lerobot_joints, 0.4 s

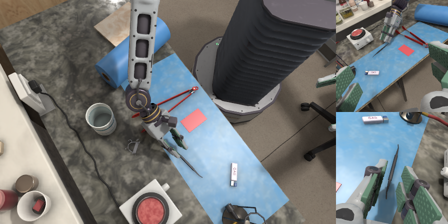R joints -66 136 17 77 28 39 -114, 690 -344 56, 41 65 -64, 84 -54 -1, 27. L joints 46 40 -38 116 -94 63 -16, 548 6 287, 23 -83 -50, -95 -30 6, 112. Torso joints 269. Camera 859 -396 847, -34 0 -94, -19 98 7
{"right_j1.pos": -65.6, "right_j2.pos": 136.2, "right_j3.pos": 17.2, "right_j4.pos": 77.3, "right_j5.pos": 28.3, "right_j6.pos": 38.8, "right_j7.pos": -114.5, "right_grip.pos": 24, "left_j1.pos": 45.9, "left_j2.pos": 40.0, "left_j3.pos": -37.5, "left_j4.pos": 116.2, "left_j5.pos": -94.1, "left_j6.pos": 63.3, "left_j7.pos": -15.5, "left_grip.pos": 100, "t1.pos": 269.4}

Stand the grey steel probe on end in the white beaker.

{"right_j1.pos": -63.6, "right_j2.pos": 136.5, "right_j3.pos": 15.9, "right_j4.pos": 78.3, "right_j5.pos": 28.4, "right_j6.pos": 39.0, "right_j7.pos": -113.8, "right_grip.pos": 24, "left_j1.pos": 47.0, "left_j2.pos": 39.7, "left_j3.pos": -37.1, "left_j4.pos": 116.0, "left_j5.pos": -93.7, "left_j6.pos": 64.2, "left_j7.pos": -14.8, "left_grip.pos": 100, "t1.pos": 259.4}
